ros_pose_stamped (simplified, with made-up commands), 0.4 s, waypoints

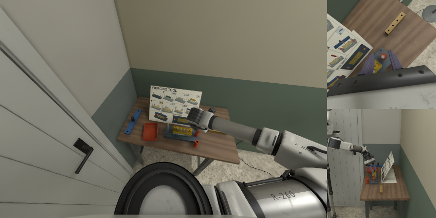R 609 -219 145, 35 -38 -86, -74 -68 -1, 40. Base. Head 0 49. Camera 248 0 707, 66 0 -75, 0 -100 0
pose: {position: {x: 0.6092, y: -0.2189, z: 0.1448}, orientation: {x: 0.881, y: -0.389, z: 0.247, w: 0.104}}
gripper: {position: 0.0404}
base: {forward: 0.0000, left: 0.0000, turn_left: 0.000}
head: {pan: 0.002, tilt: 0.851}

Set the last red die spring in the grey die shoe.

pose: {position: {x: 0.5872, y: -0.2137, z: 0.1645}, orientation: {x: 0.913, y: -0.342, z: 0.209, w: 0.077}}
base: {forward: -0.0001, left: 0.0001, turn_left: 0.000}
